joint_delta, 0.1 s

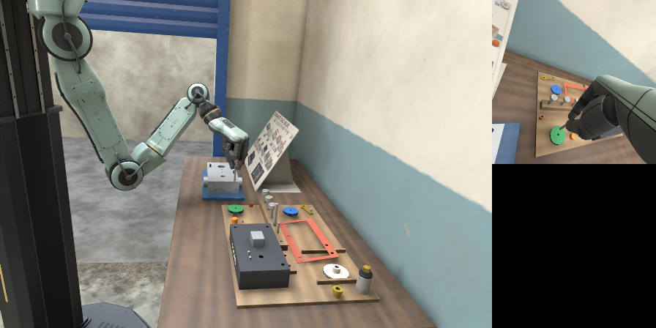R joints -45 13 127 -37 -110 35, 487 255 973, 8 -2 -100, 98 -20 9, 0, tips 19 47 148, 22 66 150, 8 54 76, -13 52 68. Torso joints 629. Base. Camera 748 -782 1343, -20 92 -32, 97 23 7

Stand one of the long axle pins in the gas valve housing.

R433506499509493502500t501506498i501494498m500500500r500500500 B500500500
